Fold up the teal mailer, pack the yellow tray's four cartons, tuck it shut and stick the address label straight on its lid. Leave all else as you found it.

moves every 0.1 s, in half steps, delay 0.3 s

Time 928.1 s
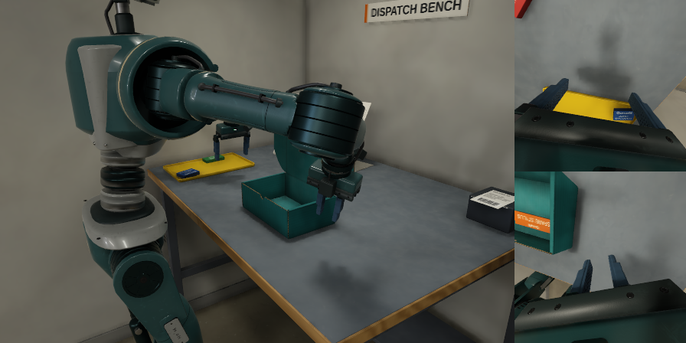C519 R539599458493596527582521447031e522525374 L472604599491599513415499448110e409517601

L458514609505500503500e490506501
L460512607505500503500e498504501
L458512608507500502500e506506500
L457512606505500503500
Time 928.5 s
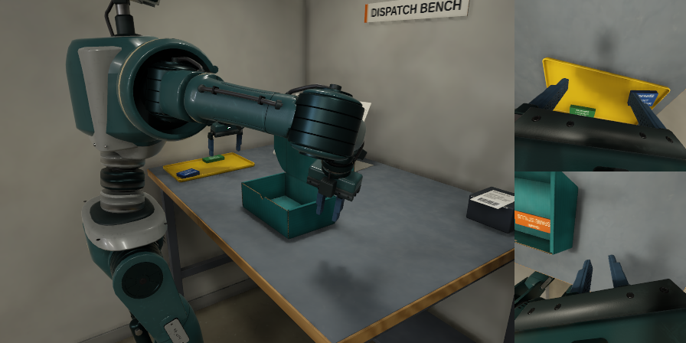C519 R539599458493596527582521447031e522525374 L462607625489598517415500447110e403519601

L458510601505498503500
L465508589
L471508573504500501500
L483504542
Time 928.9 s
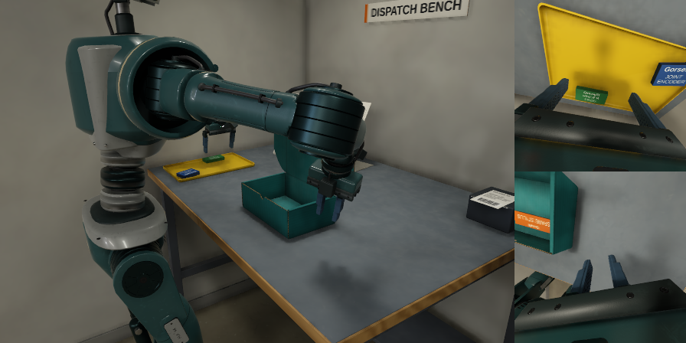C519 R539599458493596527582521447031e522525374 L453609647487597520415499447110e405521601

hold
L502500501
hold
L500500500
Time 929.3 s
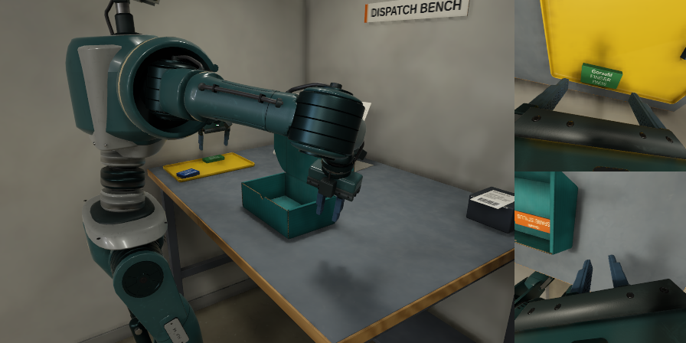C519 R539599458493596527582521447031e522525374 L448611660486597522415500447110e407524601

L500502500
L498520501
L498542501
L497554503
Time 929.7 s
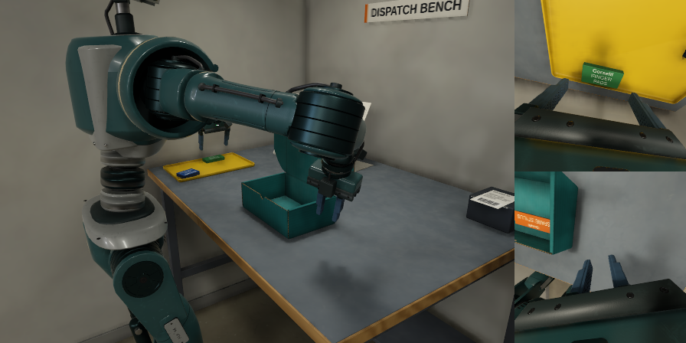C519 R539599458493596527582521447031e522525374 L449611660486597522415500447110e407524601

L496554507
L496546507
L495534505
L499518504
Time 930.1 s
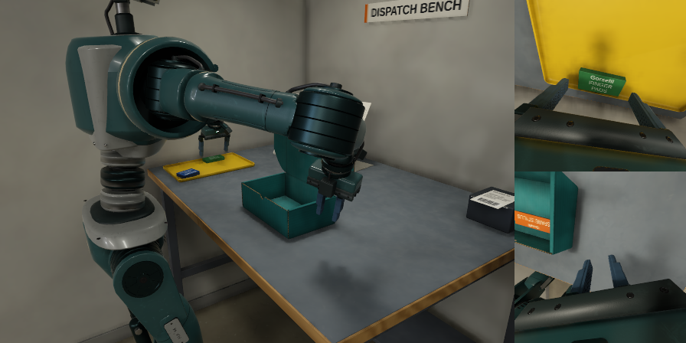C519 R539599458493596527582521447031e522525374 L448619660486597522415500447110e410528600

hold
L500500500
L499500498500500500460
L500500500500500500460
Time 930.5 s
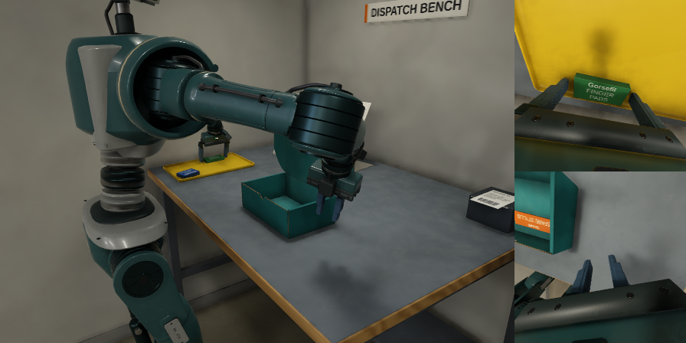C519 R539599458493596527582521447031e522525374 L447625661486597522415500447110e414533599

L500500500500500500460
L500500500500500500460
L500500500500500500460
L500500500500500500490
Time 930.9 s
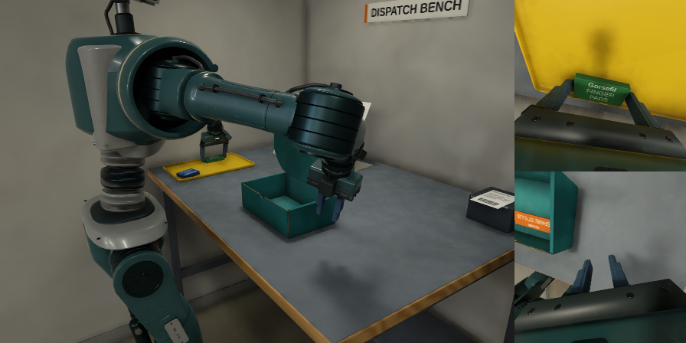C519 R539599458493596527582521447031e522525374 L447625661486597522415500447090e414533599

L500500500500500500490
L500500500500500500490
hold
hold
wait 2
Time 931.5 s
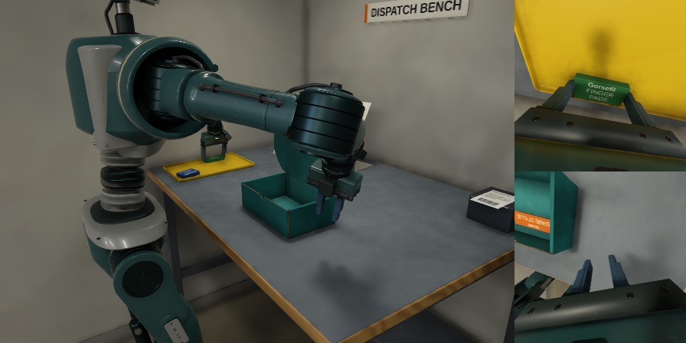C519 R539599458493596527582521447031e522525374 L447625661486597522415500447087e414533599

L503470495e487472506
L506444486500504500500e470452511
L516440460500510500500e453448509
L524460431498518501500e452460505
L535474411498526501500e452472501
L539482402500530500500e458486499
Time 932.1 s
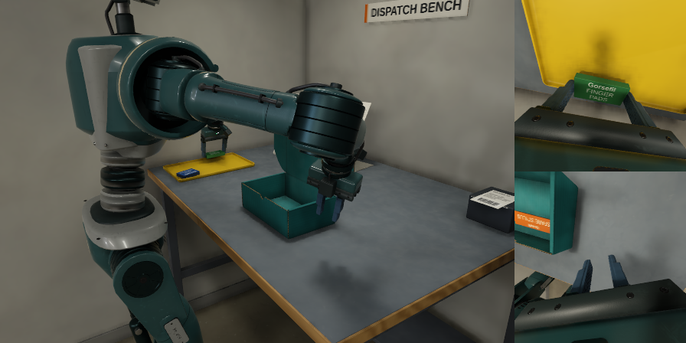C519 R539599458493596527582521447031e522525374 L449617657487597523414500450087e408526600

L542484399500532500500e468490499
L542484399500534500500e485490500
L544482398498534501500
L542480399498536501500
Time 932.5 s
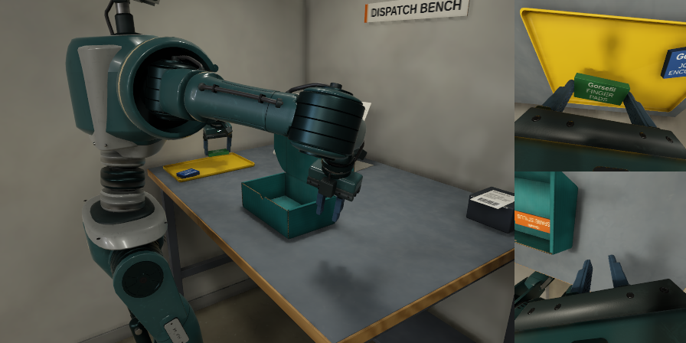C519 R539599458493596527582521447031e522525374 L455612641491596525406500465087e401522601

L544478398498538501500
L544478398498538501500
L546478400500538500500
L545478402500538500500e532490503
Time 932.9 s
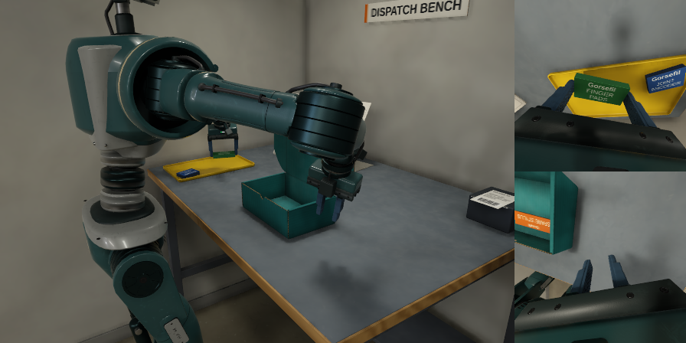C519 R539599458493596527582521447031e522525374 L464608620497596526400500490087e399520600

L545480402498540501500e541488499
L545480400498540501500e549490498
L546484398500538500500e556490499
L548484399499536498500
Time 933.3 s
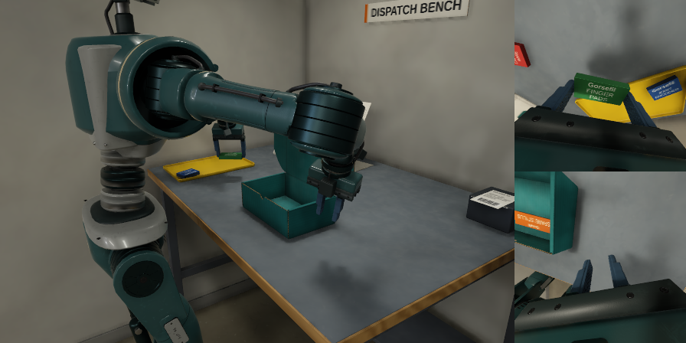C519 R539599458493596527582521447031e522525374 L474603597505596526402500521087e405518601

L546486400498534501500
L546490400498534501500
L546490400500532500500
L546492400499530498500e584498474
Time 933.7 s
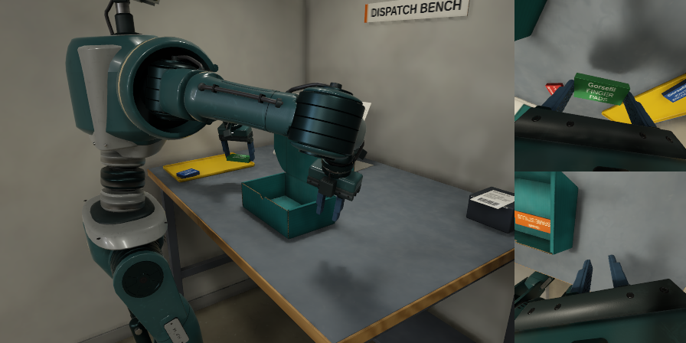C519 R539599458493596527582521447031e522525374 L483600578511597524410500544087e415517600

L546496398500530500500e590498466
L548498397500528500500e590502460
L548498397498526501500e587502455
L546500400498526499500
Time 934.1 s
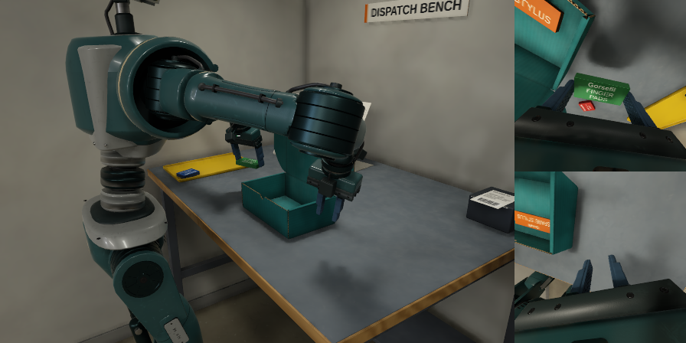C519 R539599458493596527582521447031e522525374 L494598554517596520424500565087e437516594

L546502400499524498500
L546506400500524500500
L544510405500522500500
L540520414500518500500
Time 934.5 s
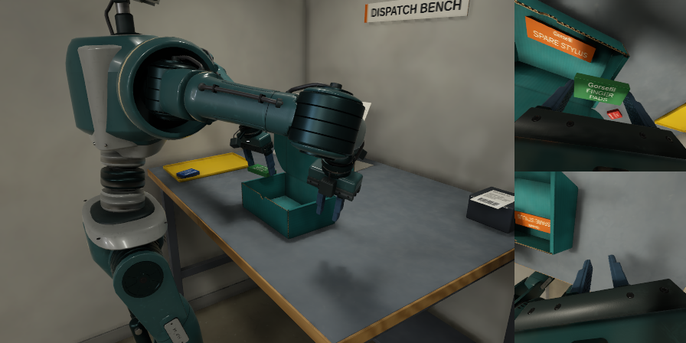C519 R539599458493596527582521447031e522525374 L503598533520597516437500578087e454518584

L527546440499512498500
L514570467499508498500
L503580489
L501574498e506540484
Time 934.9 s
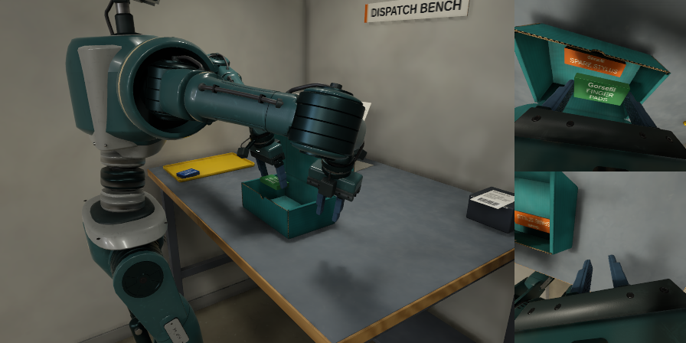C519 R539599458493596527582521447031e522525374 L511601516522597514447499585087e465521573

L501558502
L500542500500500500514
L501520502
L498508501
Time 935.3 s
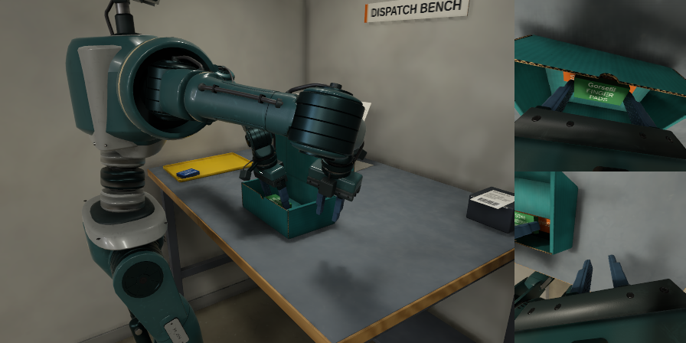C519 R539599458493596527582521447031e522525374 L512617514523597513449500586087e468530568

hold
hold
hold
L500462500
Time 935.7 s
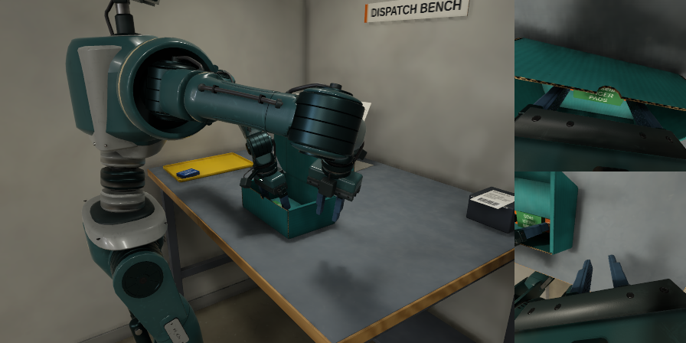C519 R539599458493596527582521447031e522525374 L512621514522597513449500586101e468533566

L501426502
L497404505500498500500
L489408513501492502500
L472428541501476502500
L454458567503462503500e463466546
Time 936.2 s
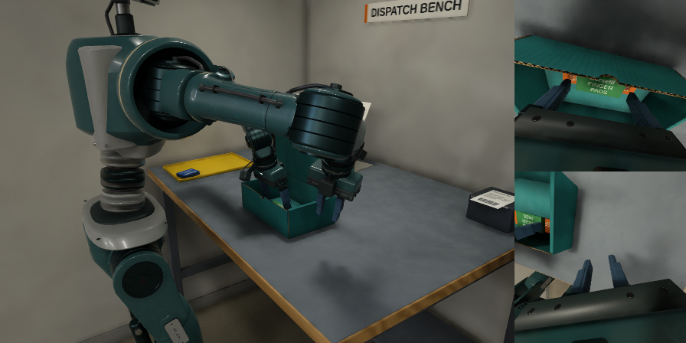C519 R539599458493596527582521447031e522525374 L512611514523596513449500586101e468526569

L442480587504452505500e453478553
L434490596505444505468e444486551
L430496599505440505500e438490553
L430498599506438507500
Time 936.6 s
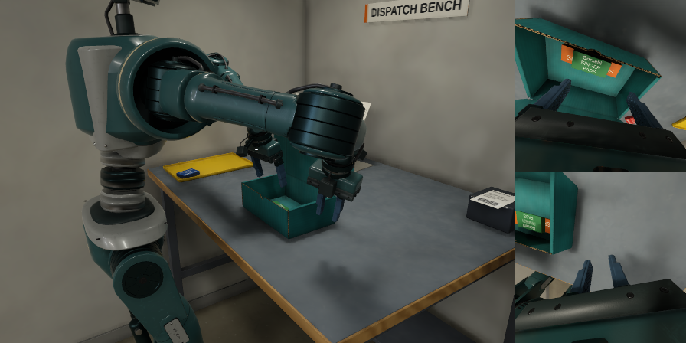C519 R539599458493596527582521447031e522525374 L506599522519597517437499578101e463520575

L432500598506434507500
L430504597508430506500
L430508597508426506500
L430510597508422506500
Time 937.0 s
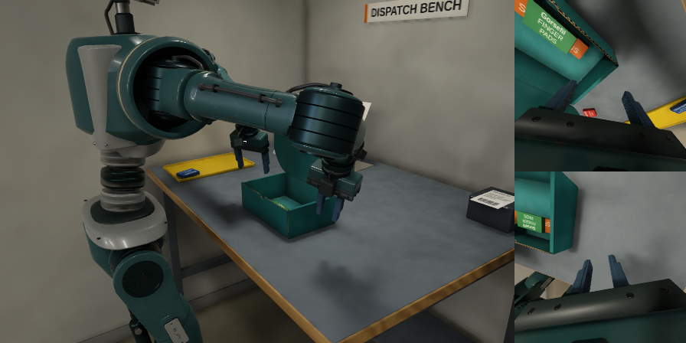C519 R539599458493596527582521447031e522525374 L491597545505596527408493540075e446517589

L429512595508418506500
L431514592508414508500e430504524
L431516588508410508500e433502519
L433518586508408508500e435508514
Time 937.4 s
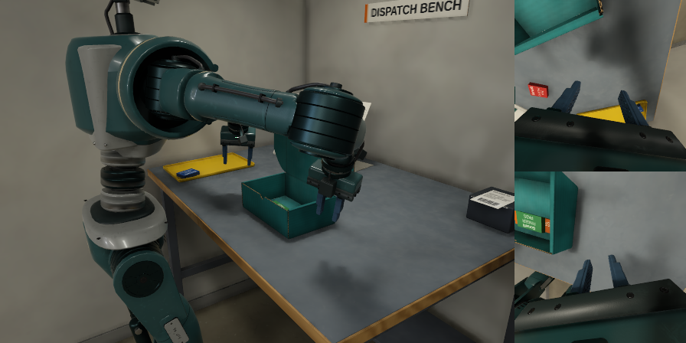C519 R539599458493596527582521447031e522525374 L478598562488595530401490493070e434519595

L434520581508408508500e439508511
L437522578508408506500
L438522574508408506500
L437522570508408508500
